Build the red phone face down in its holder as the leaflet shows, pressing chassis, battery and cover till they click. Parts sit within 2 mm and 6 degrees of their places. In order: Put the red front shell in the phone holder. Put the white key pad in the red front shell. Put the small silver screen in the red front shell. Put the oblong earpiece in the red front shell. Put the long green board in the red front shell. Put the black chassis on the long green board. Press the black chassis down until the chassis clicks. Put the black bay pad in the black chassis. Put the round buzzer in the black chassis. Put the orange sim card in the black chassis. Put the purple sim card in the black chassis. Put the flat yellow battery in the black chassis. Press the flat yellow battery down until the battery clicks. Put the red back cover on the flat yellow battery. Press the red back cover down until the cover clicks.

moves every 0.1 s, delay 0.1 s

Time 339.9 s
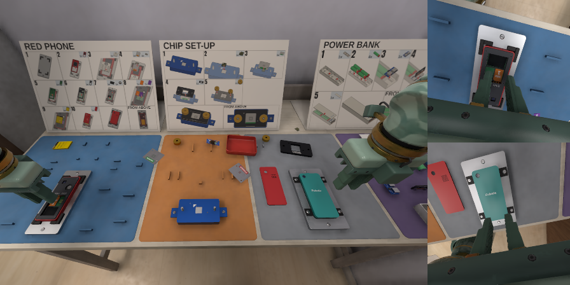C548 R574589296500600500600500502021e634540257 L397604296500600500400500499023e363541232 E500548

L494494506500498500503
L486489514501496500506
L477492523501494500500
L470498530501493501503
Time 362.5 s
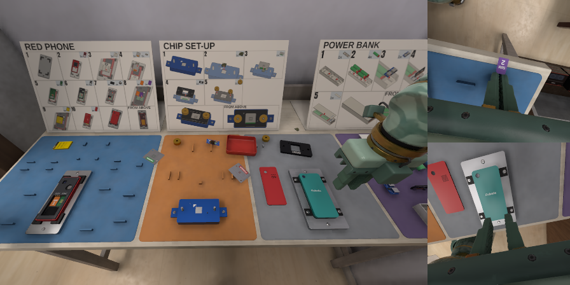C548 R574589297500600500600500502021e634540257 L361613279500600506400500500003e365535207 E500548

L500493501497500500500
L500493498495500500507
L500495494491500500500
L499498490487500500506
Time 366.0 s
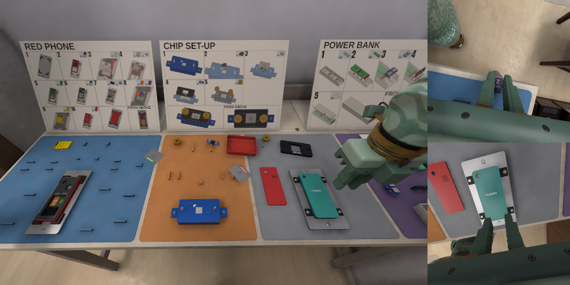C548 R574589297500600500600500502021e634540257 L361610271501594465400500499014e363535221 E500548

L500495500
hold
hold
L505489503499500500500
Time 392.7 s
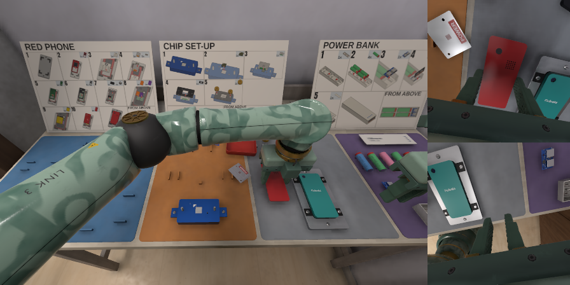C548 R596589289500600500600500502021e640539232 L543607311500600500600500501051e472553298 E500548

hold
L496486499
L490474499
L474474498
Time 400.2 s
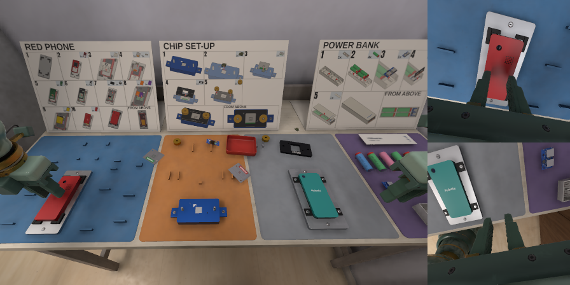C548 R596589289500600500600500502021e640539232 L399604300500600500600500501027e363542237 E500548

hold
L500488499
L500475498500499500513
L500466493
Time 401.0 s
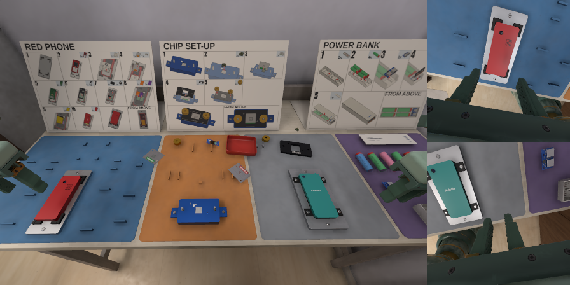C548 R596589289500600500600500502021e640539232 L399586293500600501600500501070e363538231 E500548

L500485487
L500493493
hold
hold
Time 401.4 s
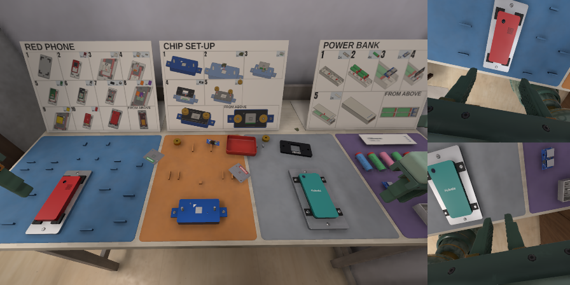C548 R596589289500600500600500502021e640539232 L399580289500600500600500501070e363536227 E500548

hold
hold
hold
hold
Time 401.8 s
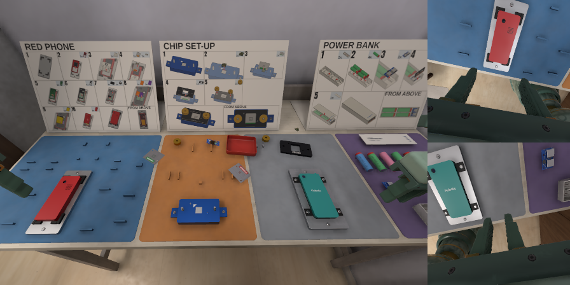C548 R596589289500600500600500502021e640539232 L399580289500600500600500501070e363536227 E500548

hold
hold
hold
hold
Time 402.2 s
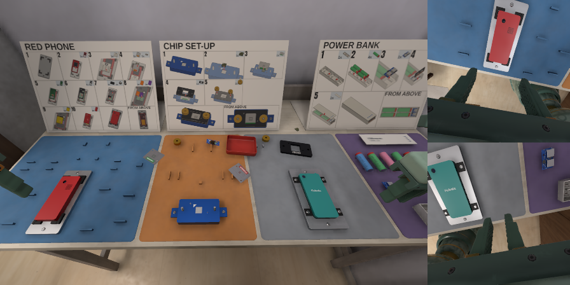C548 R596589289500600500600500502021e640539232 L399580289501600500600499501070e363536227 E500548

done
